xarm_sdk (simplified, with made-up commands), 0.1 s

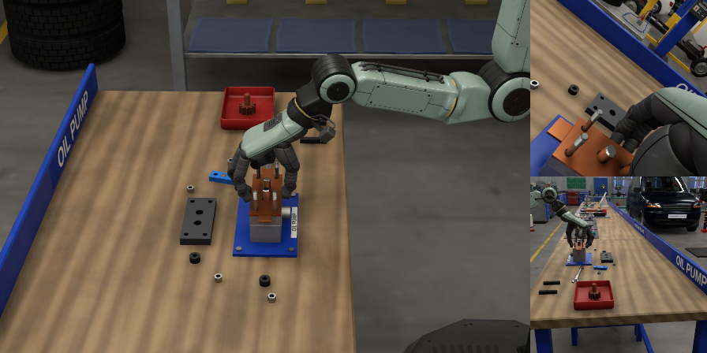R 557 111 900, 0 0 -100, 100 1 0, 53, tips 19 19 148, 31 91 150, 8 92 150, -13 51 67. Base. Camera 471 1494 1859, 5 -83 -56, -100 -5 -2
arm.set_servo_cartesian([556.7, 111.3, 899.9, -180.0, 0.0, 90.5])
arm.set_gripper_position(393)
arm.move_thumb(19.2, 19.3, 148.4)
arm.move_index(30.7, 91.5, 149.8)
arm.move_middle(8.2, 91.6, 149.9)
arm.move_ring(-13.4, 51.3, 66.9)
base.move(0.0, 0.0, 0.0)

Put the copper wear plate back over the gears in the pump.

arm.set_servo_cartesian([556.5, 111.2, 899.2, -180.0, 0.0, 90.5])
arm.set_gripper_position(408)
arm.move_thumb(19.2, 18.2, 148.4)
arm.move_index(30.8, 92.8, 149.9)
arm.move_middle(8.2, 93.0, 150.1)
arm.move_ring(-13.3, 51.4, 66.8)
base.move(0.1, 0.0, 0.0)
